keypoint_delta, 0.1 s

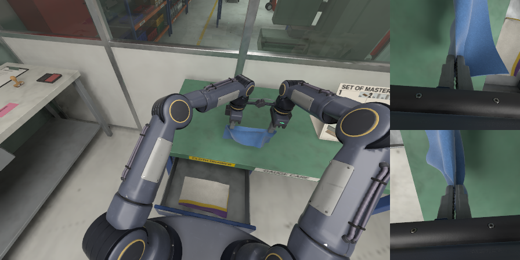R 353 584 490, 0 100 0, 16 0 99, 2. L 177 589 519, 0 100 -1, -17 -1 -98, 3. Base. Head 10 50. Camera 1586, 0 77 64, 100 0 0

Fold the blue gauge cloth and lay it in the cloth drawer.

R492500487501500506500500498 L492499487500500507498500498 B500500500
